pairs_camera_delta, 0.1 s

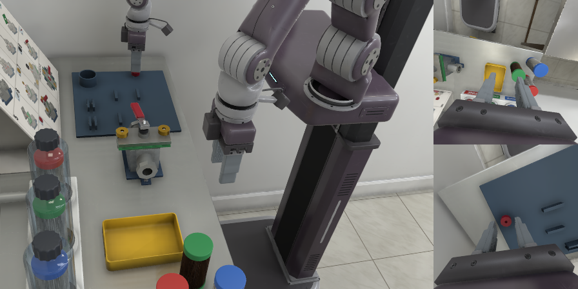R -246 -247 1459, -14 75 65, 8 66 -75, 39. L 12 39 860, -14 75 65, 26 66 -71, 43. Base. Camera 1698, 14 -75 -65

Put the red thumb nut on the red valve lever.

R: position x=+0 y=+2 z=+2 rotation rx=+0.3 ry=-0.2 rz=+0.2 | L: position x=+0 y=+0 z=+0 | base forward=+0 left=+0 turn_left=+0.0
